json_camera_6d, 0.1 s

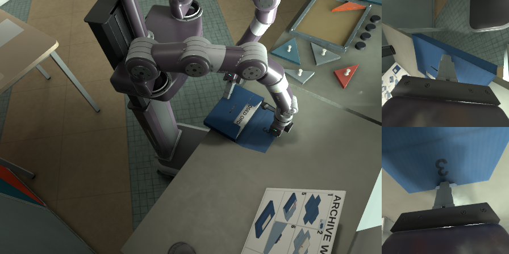R 375 29 1102, 11 48 87, 59 -73 33, 0. L 171 -150 1190, -26 86 44, 56 -24 79, 0. Base. Camera 1029, -11 -48 -87
{"right": {"position": [0.375, 0.029, 1.102], "rotation": [-0.798, -0.481, 0.364, 0.594, -0.732, 0.334], "gripper": 0.000}, "left": {"position": [0.171, -0.150, 1.190], "rotation": [-0.786, -0.452, 0.421, 0.561, -0.236, 0.794], "gripper": 0.000}, "base": [0.000, 0.000, 0.000]}

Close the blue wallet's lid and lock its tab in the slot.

{"right": {"position": [0.386, 0.032, 1.090], "rotation": [-0.798, -0.481, 0.363, 0.594, -0.732, 0.334], "gripper": 0.000}, "left": {"position": [0.171, -0.149, 1.192], "rotation": [-0.789, -0.450, 0.418, 0.558, -0.241, 0.794], "gripper": 0.000}, "base": [0.000, 0.000, 0.000]}
